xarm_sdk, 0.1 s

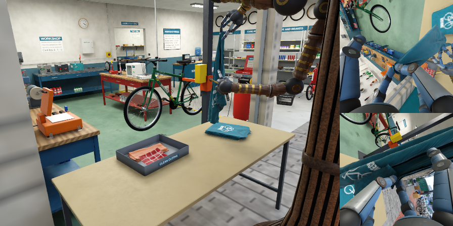R 693 -178 465, 61 -78 -14, -71 -62 34, 0, tips 0 -11 182, 115 0 177, 0 8 183, -117 0 176. L 748 -226 862, 70 10 -71, -47 -68 -56, 1, tips 0 7 178, 115 0 177, 4 -13 179, -115 0 177. Base. Camera -354 1295 789, 72 -63 -29, -66 -75 -3
right.set_servo_cartesian([693.2, -177.9, 465.1, 112.2, -68.3, 17.3])
right.set_gripper_position(0)
right.move_thumb(0.0, -10.5, 181.7)
right.move_index(115.3, 0.0, 177.0)
right.move_middle(0.4, 7.7, 182.8)
right.move_ring(-117.2, 0.0, 176.5)
left.set_servo_cartesian([747.8, -225.8, 861.8, -141.4, -25.3, -53.9])
left.set_gripper_position(2)
left.move_thumb(0.0, 6.9, 177.7)
left.move_index(115.0, 0.0, 177.2)
left.move_middle(4.2, -13.2, 179.4)
left.move_ring(-115.5, 0.3, 176.6)
base.move(0.0, 0.0, 0.0)

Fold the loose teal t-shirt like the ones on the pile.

right.set_servo_cartesian([693.5, -179.0, 465.1, 112.3, -68.3, 17.2])
right.move_thumb(0.0, 25.5, 155.0)
right.move_index(115.4, 0.0, 176.9)
right.move_middle(0.3, -44.2, 141.7)
right.move_ring(-115.2, 0.0, 177.5)
left.set_servo_cartesian([747.9, -225.8, 862.3, -141.3, -25.3, -53.9])
left.move_thumb(0.0, -21.0, 156.6)
left.move_index(115.1, 0.0, 177.1)
left.move_middle(0.2, 29.1, 145.1)
left.move_ring(-115.1, 0.3, 176.8)
